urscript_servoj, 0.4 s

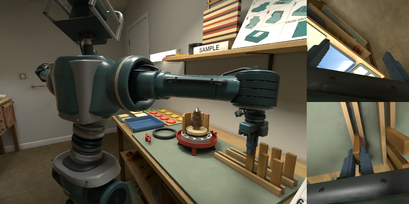R joints 85 91 -99 96 -91 77 -57, 355 -536 132, 0 0 -100, 88 -48 0, 11. L joints 145 84 -116 125 -69 110 -137, 302 359 353, 0 0 -100, 0 100 0, 110. Torso joints 489. Base. Camera -351 -561 461, 80 56 -20, 57 -82 -2
servoj([1.4870, 1.5901, -1.7200, 1.6679, -1.5944, 1.3425, -0.9870]) # right
rq_move(230) # right
servoj([2.5339, 1.4680, -2.0264, 2.1732, -1.1957, 1.9262, -2.3886]) # left
rq_move(0) # left
set_torso([0.489])
set_base([0.000, 0.000, 0.0000])

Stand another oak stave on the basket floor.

servoj([1.5447, 1.6026, -1.6194, 1.7262, -1.5835, 1.5007, -0.9437]) # right
rq_move(255) # right
servoj([2.5336, 1.4682, -2.0266, 2.1725, -1.1962, 1.9260, -2.3895]) # left
set_base([0.000, 0.000, 0.0001])
